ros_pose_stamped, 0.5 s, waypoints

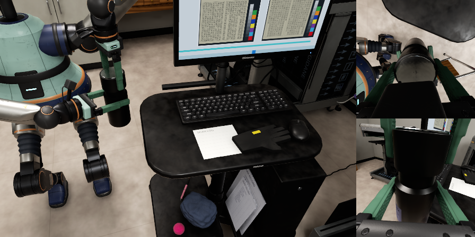R 322 293 878, -40 90 -14, 91 41 -1, 75. L 326 286 945, 0 0 -100, 94 35 0, 75. Camera 1083 261 1409, -73 23 -65, 29 96 1
right_pose: {position: {x: 0.3220, y: 0.2935, z: 0.8784}, orientation: {x: -0.413, y: -0.633, z: -0.355, w: 0.551}}
right_gripper: {position: 0.0745}
left_pose: {position: {x: 0.3265, y: 0.2863, z: 0.9450}, orientation: {x: -0.572, y: -0.820, z: 0.000, w: 0.002}}
left_gripper: {position: 0.0751}

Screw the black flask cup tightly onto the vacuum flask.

right_pose: {position: {x: 0.3218, y: 0.2935, z: 0.8792}, orientation: {x: -0.412, y: -0.633, z: -0.355, w: 0.551}}
right_gripper: {position: 0.0645}
left_pose: {position: {x: 0.3260, y: 0.2860, z: 0.9221}, orientation: {x: -0.616, y: -0.788, z: 0.000, w: 0.002}}
left_gripper: {position: 0.0654}
